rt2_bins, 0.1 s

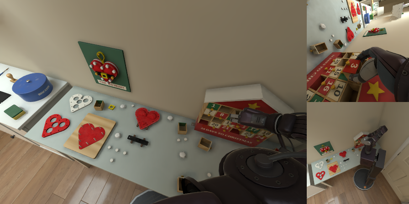R 222 -476 1038, 41 -41 -82, 71 70 0, 41, tips 12 13 105, 19 66 105, 6 66 105, -9 35 47, -18 35 42. Base. Head -26 52. Camera 117 -37 1521, 56 -27 -78, -44 -90 0

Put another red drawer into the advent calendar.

0 129 127 128 128 128 128 171 128 128 128 128 128 128 128 128 128 128 128 128 128 128 128 128 128 128 128 128
